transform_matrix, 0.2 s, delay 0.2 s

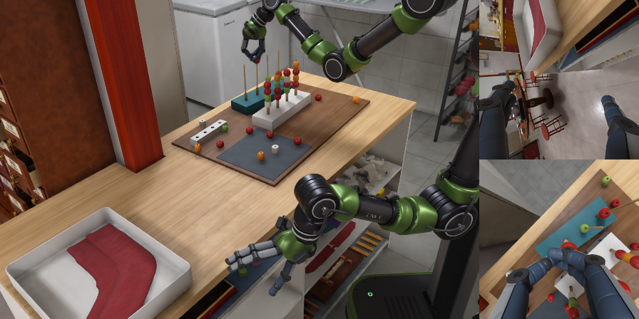R 565 -663 217, 8 -19 -98, -98 -17 -5, 0, tips 0 -5 144, 12 -8 136, -12 1 145. L 593 352 103, 78 20 -60, -58 -15 -80, 126, tips 0 75 145, 12 -74 147, -12 -74 147. Base. Camera 581 1011 861, 3 -83 -56, -100 0 -6
right matrix: 0.156 -0.984 0.083 0.565 -0.967 -0.170 -0.192 -0.663 0.203 -0.051 -0.978 0.217; gripper: 0.000; thumb: 0.000 -0.005 0.144; index: 0.012 -0.008 0.136; middle: -0.012 0.001 0.145
left matrix: 0.247 -0.578 0.777 0.593 -0.969 -0.149 0.198 0.352 0.002 -0.802 -0.597 0.103; gripper: 0.126; thumb: 0.000 0.075 0.145; index: 0.012 -0.074 0.147; middle: -0.012 -0.074 0.147
base: 0.000 0.000 0.000

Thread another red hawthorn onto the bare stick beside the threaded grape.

right matrix: 0.151 -0.987 0.056 0.563 -0.976 -0.158 -0.152 -0.656 0.159 -0.031 -0.987 0.237; thumb: 0.000 0.003 0.140; index: 0.012 -0.001 0.143; middle: -0.012 -0.004 0.143
left matrix: 0.247 -0.578 0.778 0.593 -0.969 -0.150 0.197 0.352 0.003 -0.802 -0.597 0.102
